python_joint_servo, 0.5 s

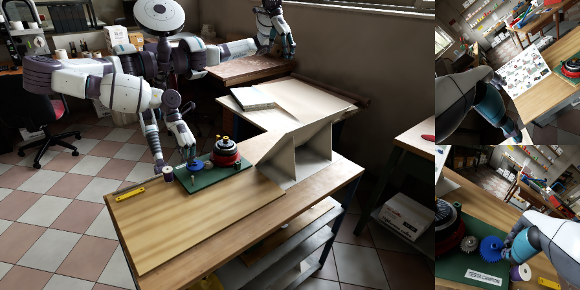R joints 142 46 -118 127 54 -70 93, 677 -121 106, 3 -1 -100, 100 -6 4, 1, tips 23 43 153, 25 73 155, 8 56 78. L joints 122 94 -47 123 97 -96 30, 477 483 424, 0 0 -100, -100 0 0, 119, tips 21 14 152, 30 -130 154, 6 -130 154. Torso joints 392. Base. Camera 1467 -424 746, -72 41 -56, 49 87 0
right.servo_j([2.481, 0.801, -2.054, 2.209, 0.942, -1.221, 1.631])
right.gripper.move(0.001)
right.move_thumb(0.023, 0.043, 0.153)
right.move_index(0.025, 0.073, 0.155)
right.move_middle(0.008, 0.056, 0.078)
left.servo_j([2.138, 1.643, -0.814, 2.138, 1.685, -1.672, 0.518])
left.gripper.move(0.119)
left.move_thumb(0.021, 0.014, 0.152)
left.move_index(0.030, -0.130, 0.154)
left.move_middle(0.006, -0.130, 0.154)
torso.move(0.392)
base.move(0.000, 0.000, 0.000)

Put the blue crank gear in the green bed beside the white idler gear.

right.servo_j([2.458, 0.800, -2.058, 2.209, 0.915, -1.218, 1.644])
right.gripper.move(0.000)
right.move_thumb(0.027, 0.065, 0.145)
right.move_index(0.028, 0.051, 0.147)
right.move_middle(0.009, 0.056, 0.078)
